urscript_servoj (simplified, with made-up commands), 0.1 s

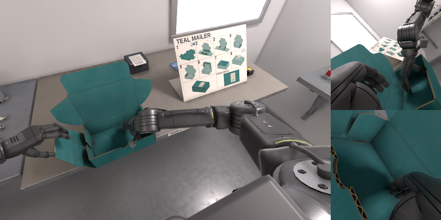R joints 53 36 -79 109 29 -62 51, 490 -45 13, 3 1 -100, 89 46 4, 81, tips 13 -11 102, 18 89 104, 4 90 105, -11 90 103, -23 88 86. L joints 63 75 -77 117 129 -30 -59, 449 167 160, 17 -42 -89, -33 83 -45, 52, tips 13 -7 105, 18 -72 106, 3 -72 105, -11 -72 102, -23 -74 92. Torso joints 752. Base. Camera 121 -32 570, 60 -27 -75, -41 -91 0
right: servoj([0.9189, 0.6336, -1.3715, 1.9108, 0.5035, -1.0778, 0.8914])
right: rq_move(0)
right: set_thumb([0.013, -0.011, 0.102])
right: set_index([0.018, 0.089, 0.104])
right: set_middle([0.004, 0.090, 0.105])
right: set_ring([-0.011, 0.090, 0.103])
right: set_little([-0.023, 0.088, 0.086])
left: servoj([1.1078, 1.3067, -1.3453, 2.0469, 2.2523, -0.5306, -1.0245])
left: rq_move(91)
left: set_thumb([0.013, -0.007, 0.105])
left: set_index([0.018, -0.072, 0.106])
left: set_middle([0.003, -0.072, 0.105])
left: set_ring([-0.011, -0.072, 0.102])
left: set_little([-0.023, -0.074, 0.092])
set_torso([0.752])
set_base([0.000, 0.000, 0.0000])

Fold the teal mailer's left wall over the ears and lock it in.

right: servoj([0.9087, 0.6267, -1.3780, 1.8861, 0.5035, -1.0683, 0.8919])
right: rq_move(25)
right: set_thumb([0.017, -0.006, 0.103])
right: set_index([0.018, 0.089, 0.105])
right: set_middle([0.002, 0.083, 0.107])
right: set_little([-0.023, 0.087, 0.086])
left: servoj([1.0291, 1.3669, -1.2508, 1.9367, 2.4717, -0.6718, -1.2689])
left: rq_move(71)
left: set_thumb([0.013, -0.004, 0.105])
left: set_index([0.018, -0.075, 0.106])
left: set_middle([0.003, -0.075, 0.105])
left: set_ring([-0.011, -0.075, 0.102])
left: set_little([-0.023, -0.075, 0.092])
set_base([0.000, 0.000, 0.0003])
